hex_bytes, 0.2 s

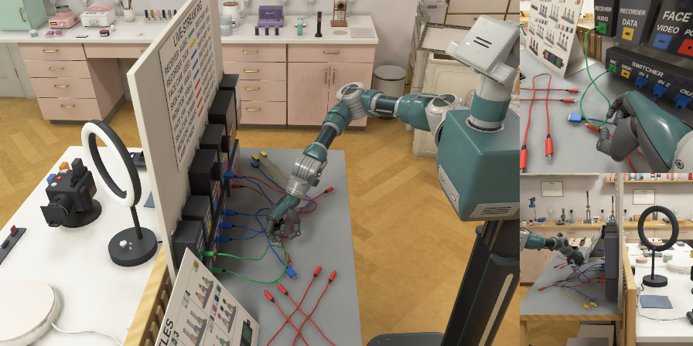R 44 925 950, 15 85 -50, -96 1 -27, 9, tips 17 30 106, 18 64 108, 6 44 74, -10 40 66, -21 39 60. Base. Camera 972, -2 58 81, 100 3 0

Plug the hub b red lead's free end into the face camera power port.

7D57FE8347F2803819E75800800800800800800800800800800800800800800800800800800
